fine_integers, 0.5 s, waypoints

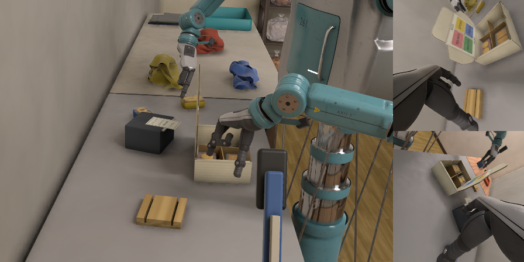R 360 -342 121, 23 -11 -97, 24 97 -5, 71, tips 15 -12 123, 15 105 124, 6 44 75. L 449 209 152, 35 2 -93, -34 93 -11, 59, tips 14 7 124, 21 -88 126, 6 -45 62. Base. Camera 842 1071 641, -33 -85 -41, -94 34 5
35992,-34163,12127,3420,28709,-1210,7141,1515,-1196,12310,1503,10537,12355,618,4353,7463,44922,20873,15234,-5132,27320,-603,5906,1350,741,12431,2135,-8799,12552,611,-4531,6237,0,0,0

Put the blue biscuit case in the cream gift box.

47127,-38635,6677,738,27923,-85,7134,1561,-1151,12322,1568,10473,12356,620,4354,7475,44928,20864,15210,-5132,27322,-602,5975,1378,742,12440,2130,-8765,12549,614,-4461,6314,5,-8,3
